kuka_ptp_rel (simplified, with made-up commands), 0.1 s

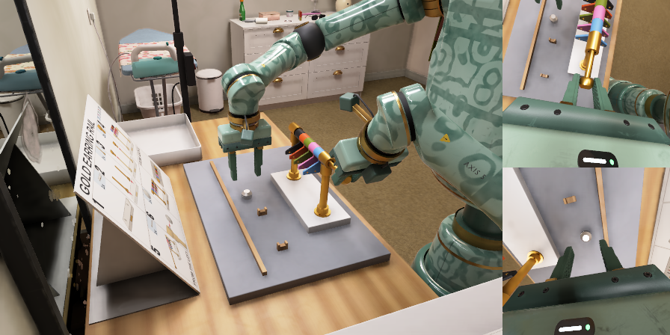R joints 62 39 -71 83 -146 103 -80, 501 -249 932, 0 -1 -100, 100 -2 0, 47. L joints 44 20 -55 111 92 -96 6, 374 -35 1014, -2 -59 -81, -100 3 0, 24. Torso joints 425. Base. Camera 732 465 1387, -28 -81 -51, -94 34 -2

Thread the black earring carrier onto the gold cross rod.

L: PTP_REL {A1 0.04, A2 -0.14, A3 -0.08, A4 -0.06, A5 -0.09, A6 0.01, A7 0.08}
L: GRIP(14.6)
